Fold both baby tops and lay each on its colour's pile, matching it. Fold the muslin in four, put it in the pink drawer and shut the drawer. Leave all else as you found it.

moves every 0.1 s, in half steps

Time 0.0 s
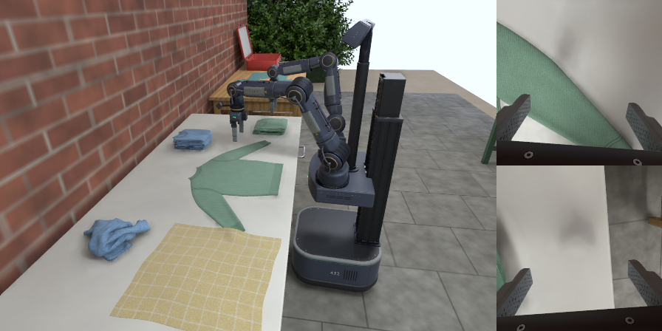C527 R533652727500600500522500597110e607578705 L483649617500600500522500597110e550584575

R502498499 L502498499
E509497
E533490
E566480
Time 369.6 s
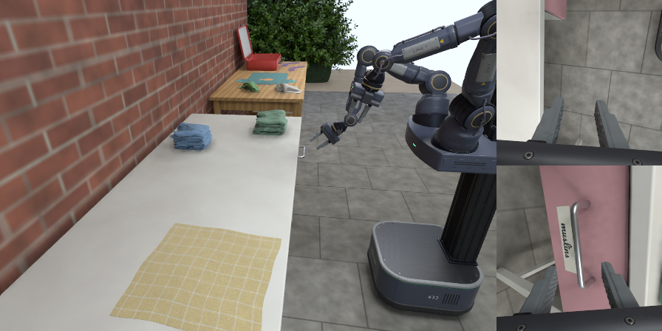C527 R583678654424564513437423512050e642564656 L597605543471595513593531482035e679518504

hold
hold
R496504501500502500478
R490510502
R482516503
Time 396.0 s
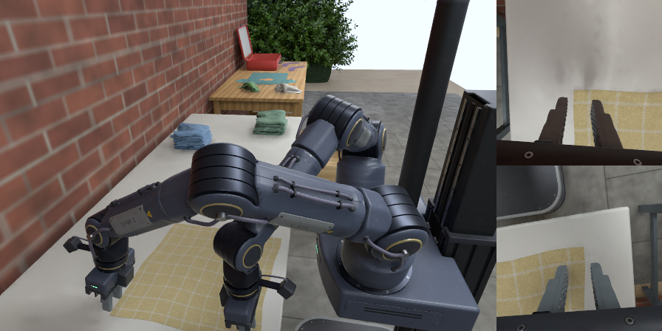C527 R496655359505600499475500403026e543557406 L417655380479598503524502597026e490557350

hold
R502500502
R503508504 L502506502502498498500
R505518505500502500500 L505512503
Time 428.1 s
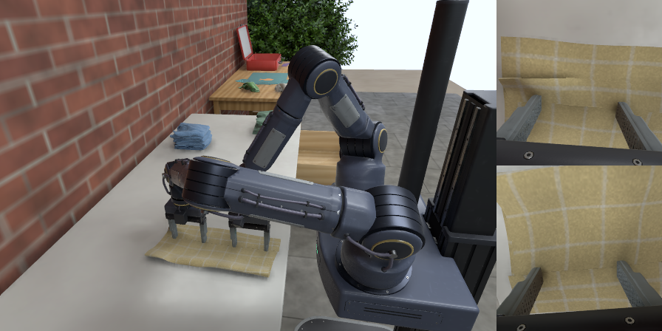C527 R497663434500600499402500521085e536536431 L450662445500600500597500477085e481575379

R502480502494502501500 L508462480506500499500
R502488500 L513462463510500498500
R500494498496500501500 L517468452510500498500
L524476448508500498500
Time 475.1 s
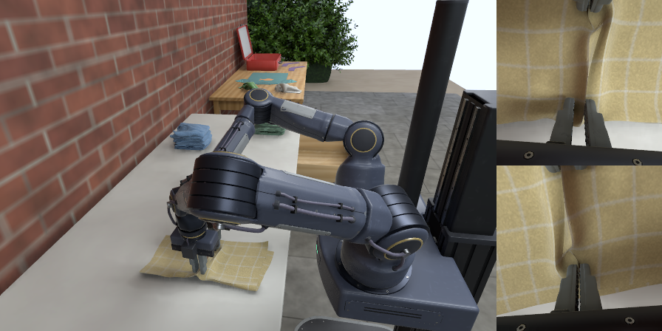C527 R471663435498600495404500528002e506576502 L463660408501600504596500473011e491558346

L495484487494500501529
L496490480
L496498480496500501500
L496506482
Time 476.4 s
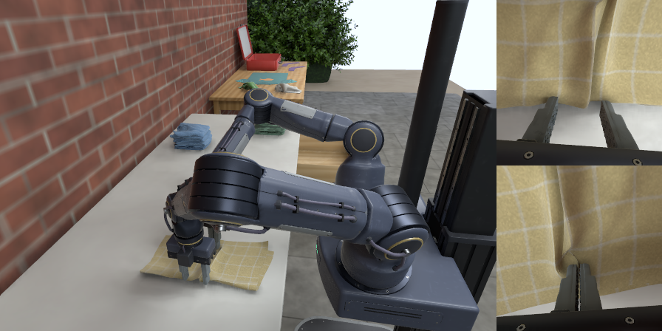C527 R471663435498600495404500528002e506576502 L462662402501600500596499473048e491558345

L500506500498500502500
L502512502
L502516502500500502500
L502514502
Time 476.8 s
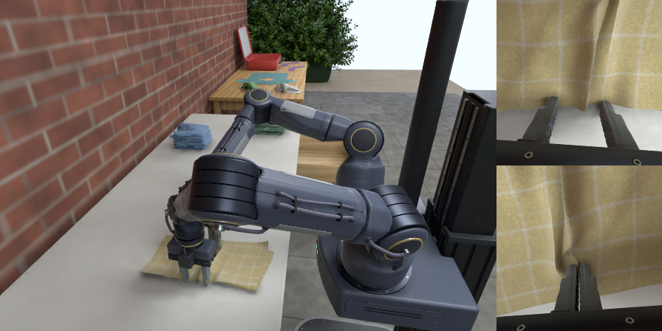C527 R471663435498600495404500528002e506576502 L461664402500600500596500473048e491559346

L502512500
L502510500
L502508500
L502506500
L502504500
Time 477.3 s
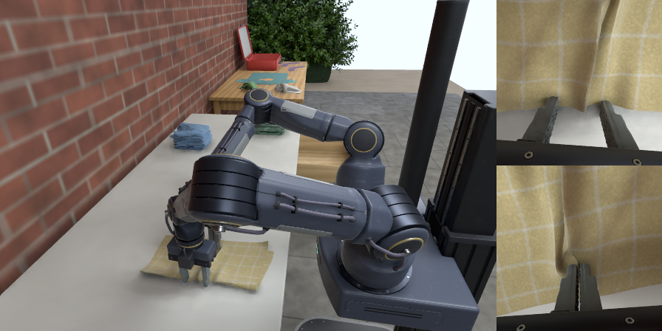C527 R471663435498600495404500528002e506576502 L461664402500600500596500473048e491559346

hold
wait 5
L502494500
L502486502500498500500
L505484505500496500500
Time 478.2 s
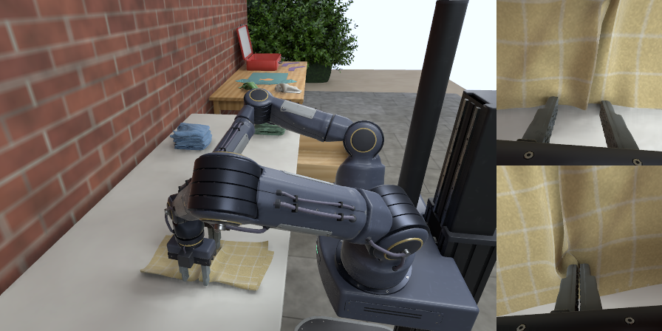C527 R471663435498600495404500528002e506576502 L461662403500600500597500474048e491558346

L508486509500496500500
L510494510500496500500
L510500508500496500500
L507502505500496500500
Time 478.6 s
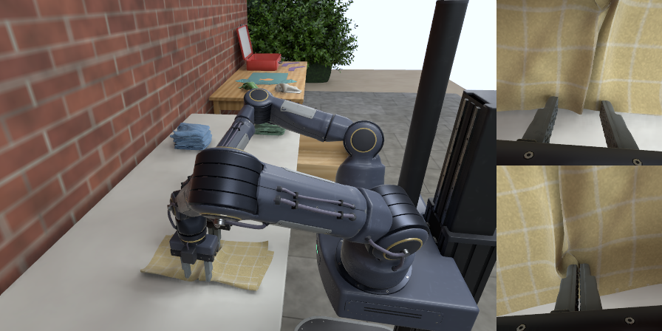C527 R471663435498600495404500528002e506576502 L463662404500600500597500477048e491557347

hold
hold
L502500500
L500506500
L500512500
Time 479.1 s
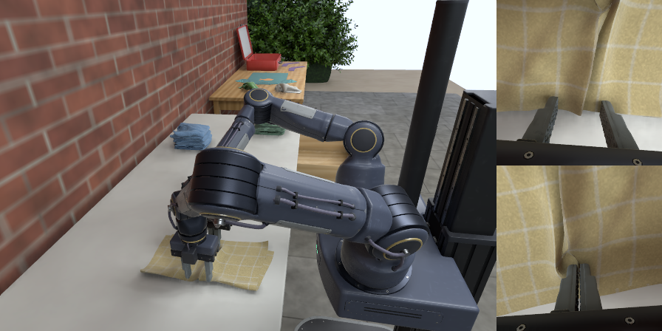C527 R471663435498600495404500528002e506576502 L463662404500600500597500477048e491558347

L502516500500502500500
L502514502
L502512502
hold
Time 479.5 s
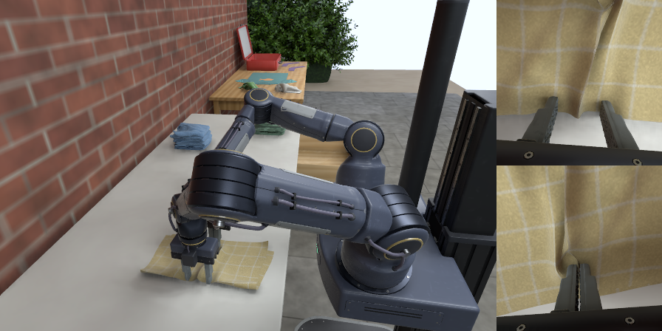C527 R471663435498600495404500528002e506576502 L463664404500600500597500477048e490559348

L502508500
L502506500
L504504499
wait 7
L502504502500500500497
hold
hold
hold
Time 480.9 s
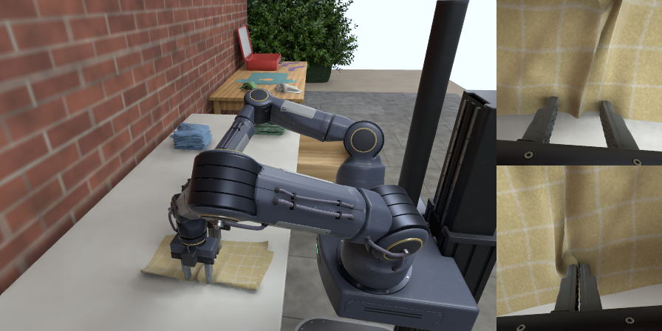C527 R471663435498600495404500528002e506576502 L463664404500600500597500477048e491558348

hold
hold
L504506499500500500497
hold
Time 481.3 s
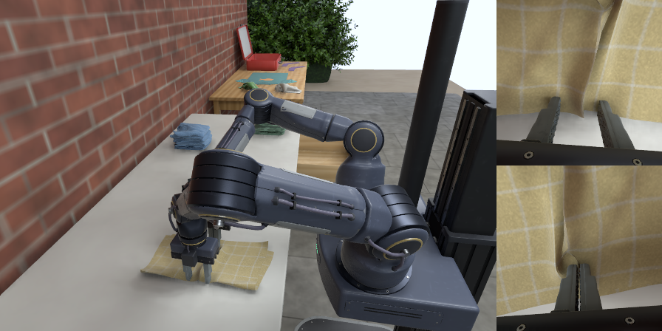C527 R471663435498600495404500528002e506576502 L463664405499600500597501477042e491558348

L504504499500500500497
hold
L502504500500500500497
hold
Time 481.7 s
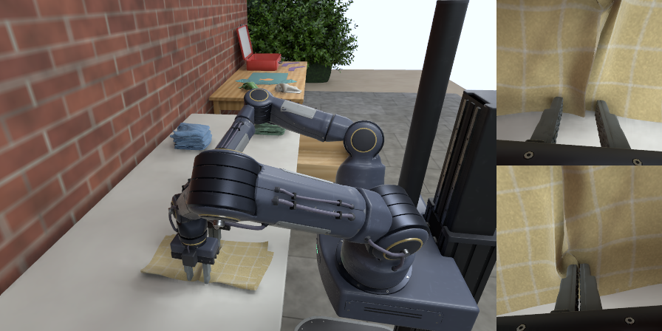C527 R471663435498600495404500528002e506576502 L463664405499600500597501476037e491558348

L502504500500500500497
hold
L504506499500500498497
hold
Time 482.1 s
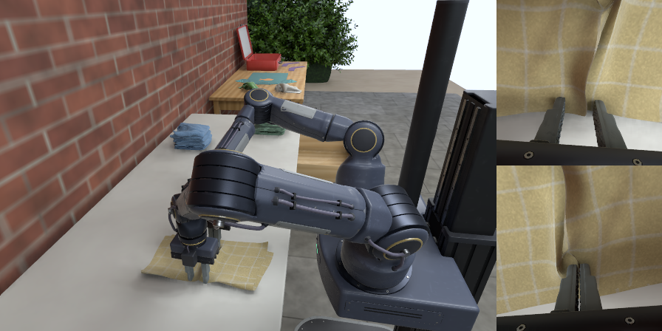C527 R471663435498600495404500528002e506576502 L463664405500600500597500476032e491558348

L504504499500500500497
hold
L504504499500500500497
hold
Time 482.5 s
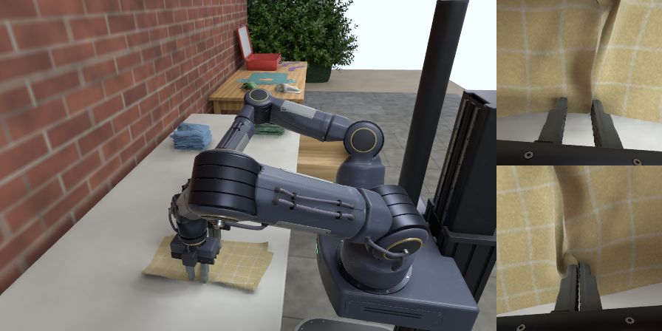C527 R471663435498600495404500528002e506576502 L463664405499600500597501476027e491558348

L502506500500500498497
hold
L504504499500500500497
hold
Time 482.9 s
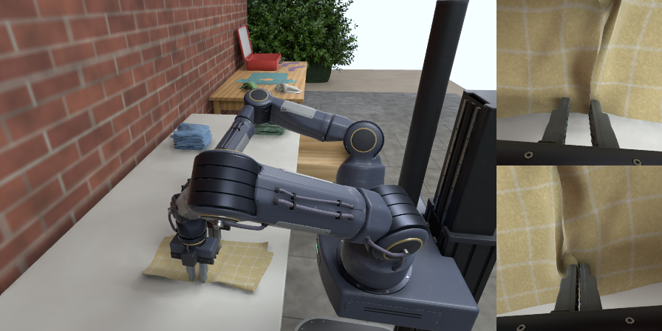C527 R471663435498600495404500528002e506576502 L463664405499600500597501476022e491558348

L504506499500500500497
hold
L506504499500500498497
hold
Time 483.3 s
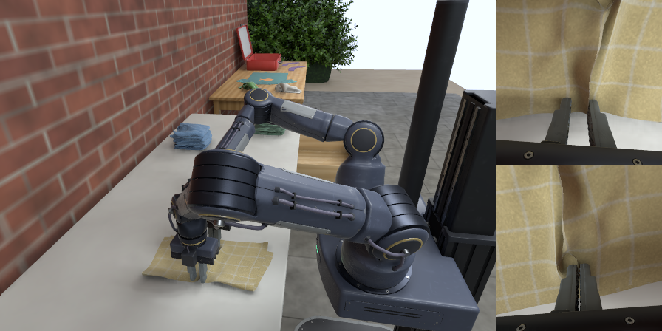C527 R471663435498600495404500528002e506576502 L463664405499600500597501476018e491558348

L504506499500500498497
hold
L504504499498500500497
hold
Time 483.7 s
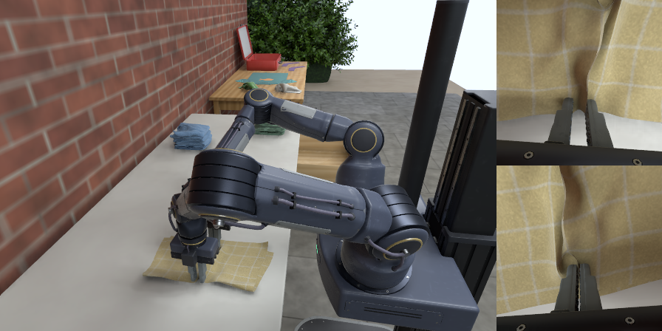C527 R471663435498600495404500528002e506576502 L463664404499600500597501476014e491558348

L504506499500500498497
hold
L504504501500500500497
hold
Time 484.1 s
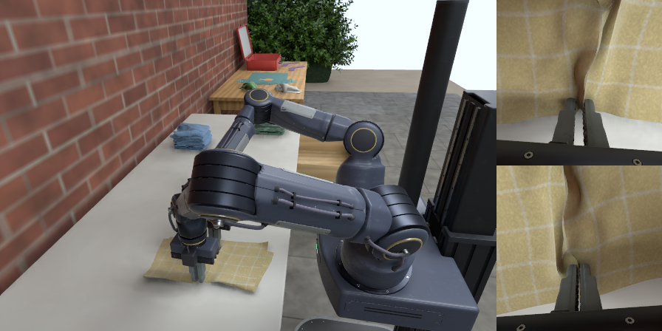C527 R471663435498600495404500528002e506576502 L463664404499600500597501476008e491558348

L504504499500500500497
hold
hold
hold
L504506499
hold
hold
L504504499
hold
hold
hold
hold
L504506499
hold
hold
L504504499
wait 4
L504506499
hold
hold
L504504499
hold
hold
R499496496
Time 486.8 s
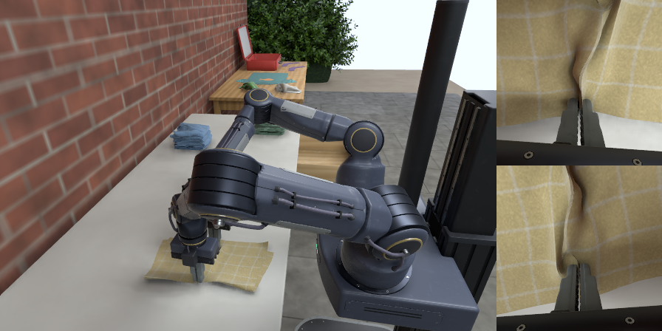C527 R471663435498600495404500528002e506576502 L463664404499600500597501476003e491558348

R498494490
R495494487
R495494485
R497496484
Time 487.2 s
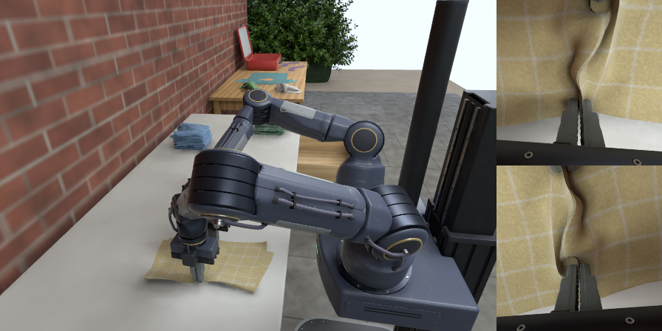C527 R470662432498600495404500528002e505576500 L463664404499600500597501476003e491558348

R498498488
hold
hold
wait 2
R502492500500500500540
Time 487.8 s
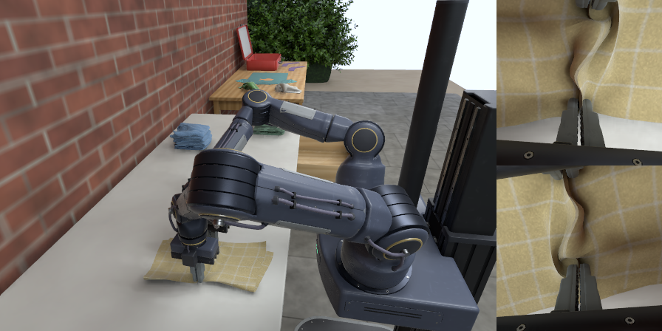C527 R469662431498600495404500528002e505576499 L463664404499600500597501476003e491558348

R502486500500500500540
R501482504498498500540
R502480508498494500540
R504480511496492501530
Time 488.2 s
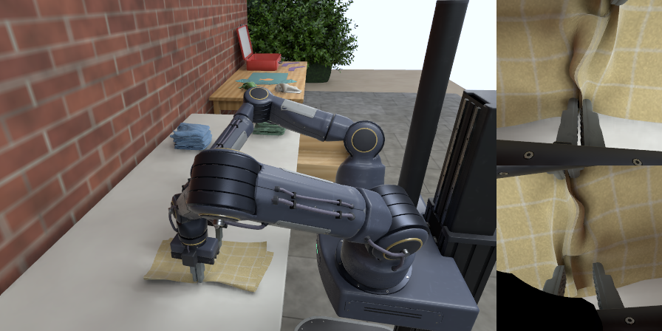C527 R469659432499600494403500526030e506574500 L463664404499600500597501476003e491558348

R505484515496492501500
R506490521496494501500
R507496523496496501500
R505500524496498501500e513510532
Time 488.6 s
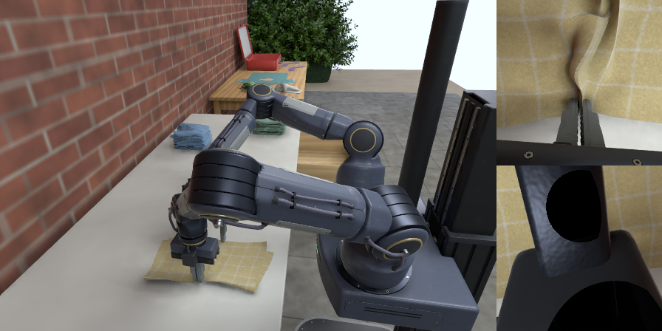C527 R470657436498600491402500522046e508573505 L463664404499600500597501476003e491558348

R504504522496500501500e509512527
R506508519496500501500
R506508517
R504506511498500500500
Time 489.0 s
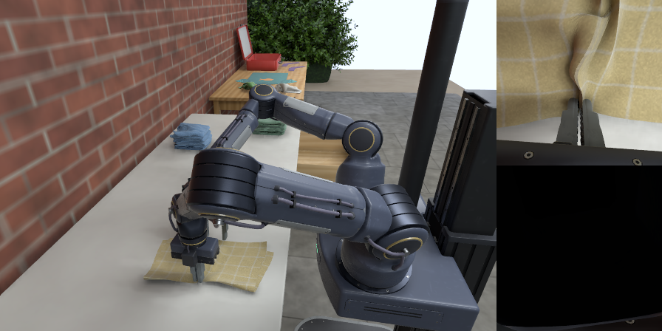C527 R471658440498599489402500521046e510575510 L463664404499600500597501476003e491558348

R502504508
hold
hold
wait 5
R500502498500498500497
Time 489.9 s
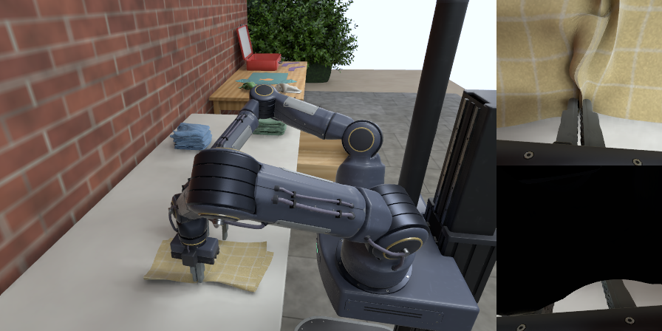C527 R471659441498599488402500522046e511575511 L463664404499600500597501476003e491558348

R500504498500496500500
R500506498500496500500
R498506498500494500500
R498508498500494500500
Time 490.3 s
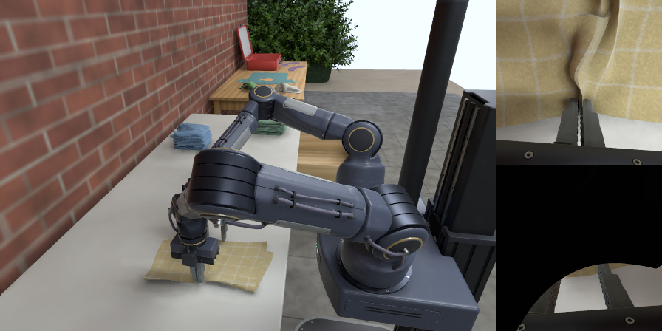C527 R470660441498599488402501518043e510576510 L463664404499600500597501476003e491558348

R498508498500494502500
hold
R500502500500498500500
hold
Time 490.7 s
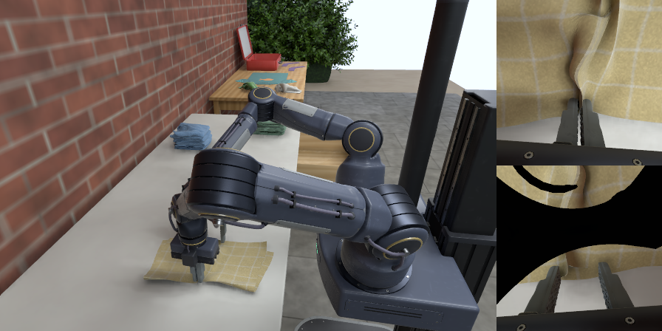C527 R470662440498599488401500515043e510577510 L463664404499600500597501476003e491558348

hold
hold
R502502500
R502508500
R502514500500498502500
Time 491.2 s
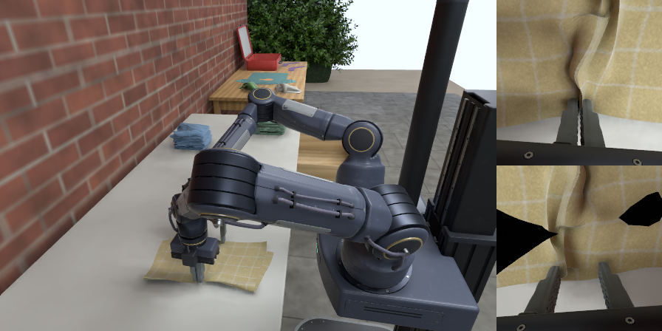C527 R470662440498599488401500515043e510578510 L463664404499600500597501476003e491558348

R502514500
R502512500
R502512502498500500497
R502510502
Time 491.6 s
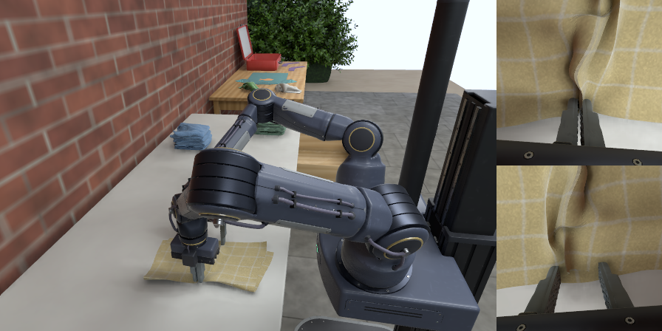C527 R470664440498599488401500514043e509578510 L463664404499600500597501476003e490558348

R502508502
R502506502500500502509
hold
hold
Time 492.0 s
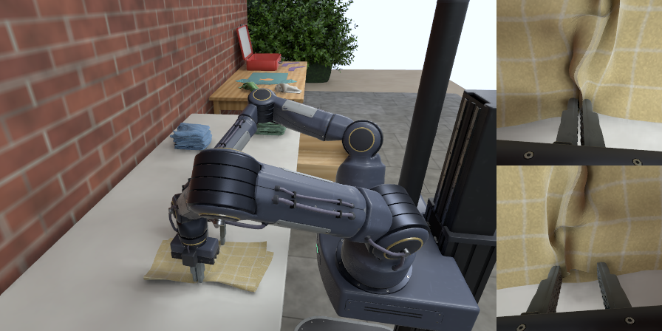C527 R470664440498599487401500514040e510578510 L463664404499600500597501476003e491558348

R500504502
hold
R502506502
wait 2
R502506502502500502497
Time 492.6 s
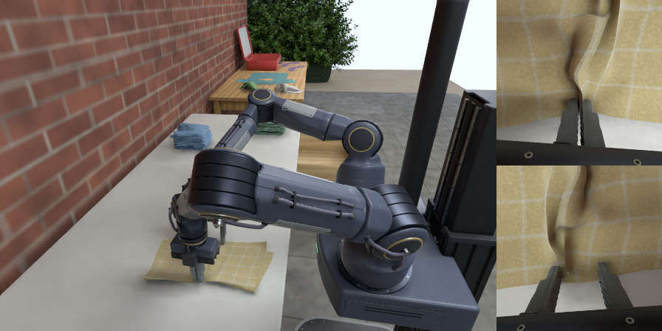C527 R470664440498599487401500514042e510578510 L463664404499600500597501476003e491558348

hold
R502504502
hold
R500506502500500500497
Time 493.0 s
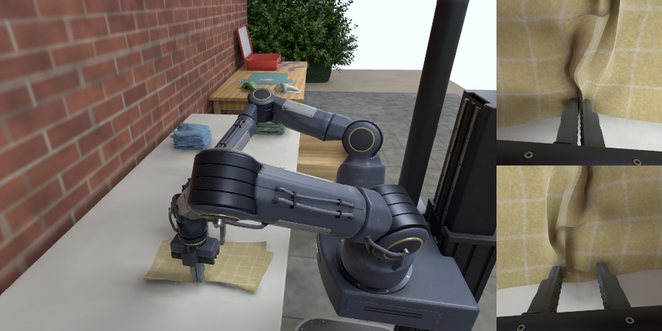C527 R470664440498599488401500514036e509578510 L463664404499600500597501476003e491558348

hold
R500504502500500502497
hold
R502506500500500502497
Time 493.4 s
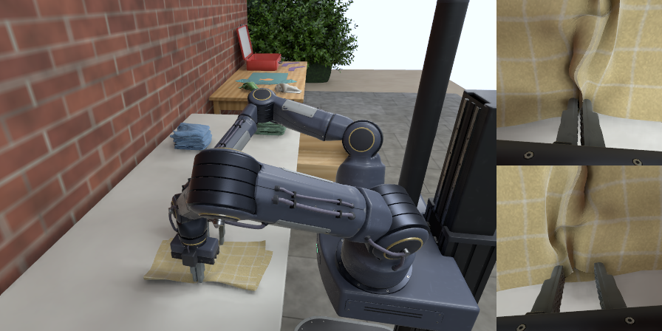C527 R470664440498599488401500514031e509578510 L463664404499600500597501476003e491558348

hold
R500506502500500502497
R500504502
R500504502500500502497
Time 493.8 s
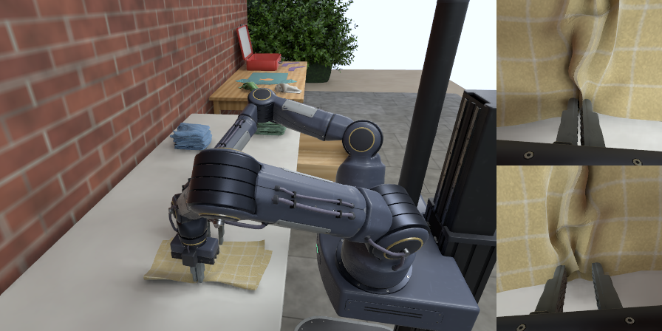C527 R470664440498599488401500514026e509578510 L463664404499600500597501476003e491558348

R500506500
R500506500500500500497
hold
R500504502498500502497
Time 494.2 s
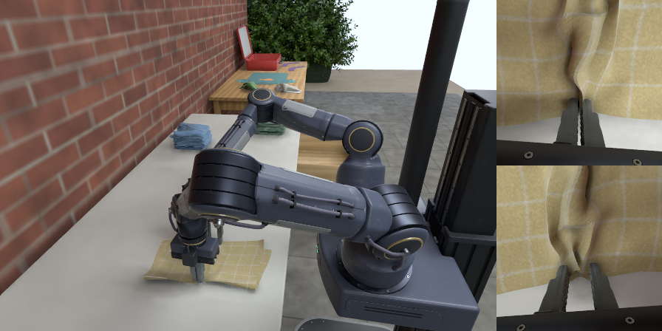C527 R470664440499599488401500514021e509578510 L463664404499600500597501476003e491558348

hold
R500506502500500502497
hold
R500504502500500500497
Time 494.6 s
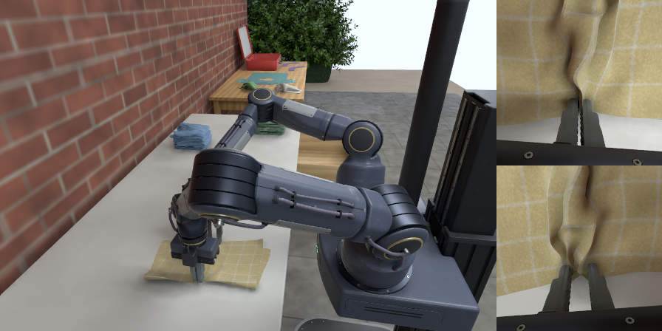C527 R470664440498599488401500514016e510578510 L463664404499600500597501476003e491558348

hold
R502506502500500502497
hold
R502504502500500500497
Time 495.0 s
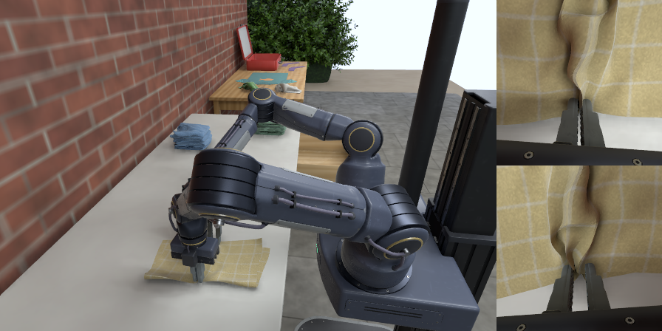C527 R470664440498599487401499514013e510578510 L463664404499600500597501476003e491558348

hold
R500506500500500500497
hold
R502504502502500502497
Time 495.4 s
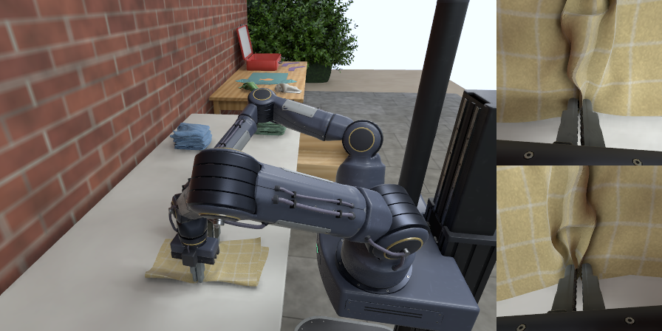C527 R470664440498599487401500514002e510578510 L463664404499600500597501476003e491558348

hold
R502506502
hold
hold
R502506502500500500508
hold
hold
hold
R502504502
hold
R502506502
hold
hold
hold
hold
R502504502
hold
R502506502
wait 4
R502504502
hold
R502506502
hold
hold
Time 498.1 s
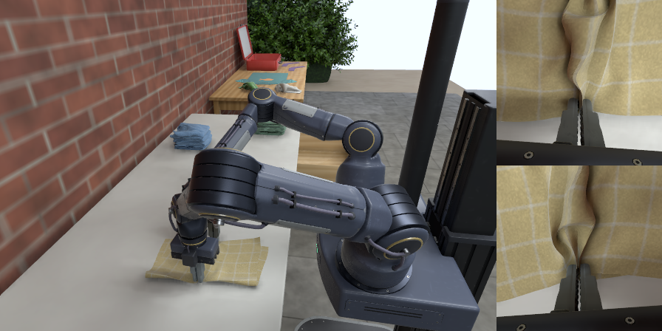C527 R470664440498599488401499514003e510577510 L463664404499600500597501476003e491558348

R502498502502502500504 L502496500500498498497
R502488502 L504486499
R502474502502502498500 L502472500
R502464502502502498500 L504462497500498500504
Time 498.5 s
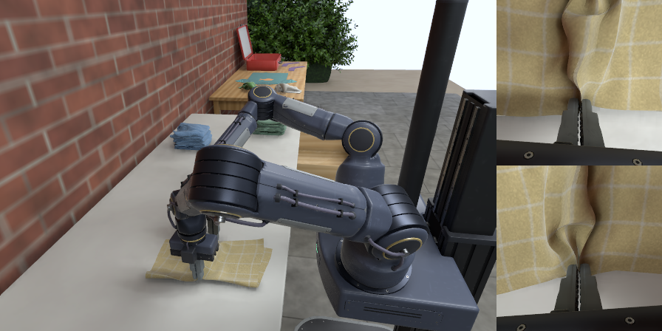C527 R470660441499599489401500516002e510576510 L463660404500600500597500477002e492556348

R502460502504502499500 L502458498
R502462502 L502462498
R504460501502502500500 L502460500
R504462501e506484501 L502462500
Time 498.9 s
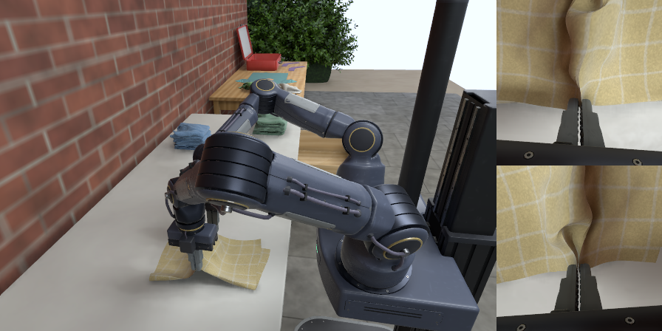C527 R470652441499600491402500517002e511570509 L463652404500600500598500478002e495551346

R502460500502502500500e507486503 L502460500500498498500
R502462502 L502462500
R502460500502500500500 L504462499
R502462502502500500500 L504462499
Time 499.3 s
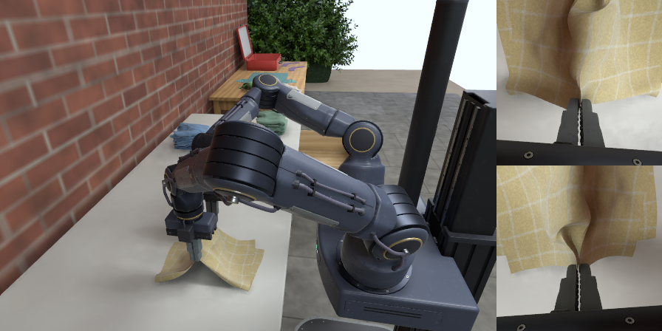C527 R470644441499600492402500518002e513566509 L463644404501600500598499479002e498547345

R502460502 L502460500
R504462501502502500500 L502460500500498500500
R504460499 L502460500
R504460499e504488497 L502460500e511490494
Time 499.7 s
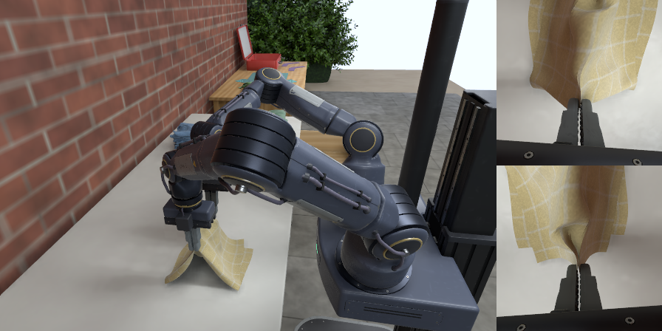C527 R470635441499600493402500519002e514561508 L463635404501600500598499480002e501543345

R502462502502500500500 L502462500
R502462502 L502462500
R502460500 L504460501
R502462500500502500500 L504462501
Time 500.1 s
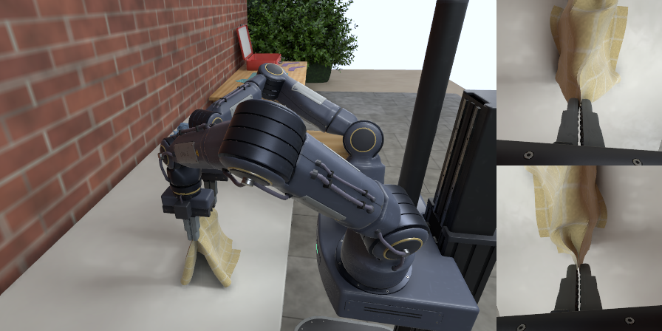C527 R470628441499600494402500519002e516558508 L463628404501600500598499480002e504540344

R504460499 L502460500
R504460499 L502462500500498500500
R502464500502500500500 L502464502
R502470502 L502470502
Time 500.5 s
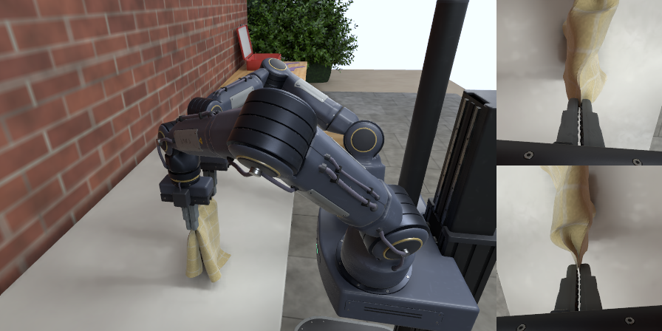C527 R471620441500600495402501520002e518554507 L463620404501600500598499481002e507537344

R502478502e502496498 L502476500
R502484500e500502500 L502482500
R502492500e498502500
Re498502500
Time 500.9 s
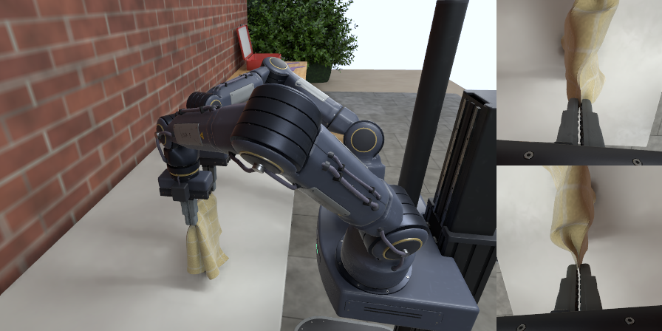C527 R471617441500600495402501520002e518553507 L463617404501600500598499481002e509536344

hold
hold
hold
hold
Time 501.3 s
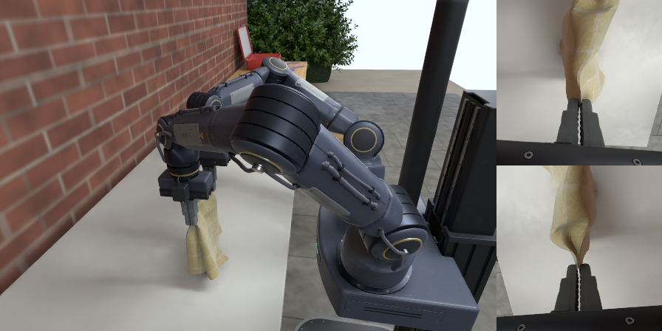C527 R471617441500600495402501520002e518553507 L463617404501600500598499481002e508536344

hold
hold
hold
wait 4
R502498500494502501500 L502492500500500502500
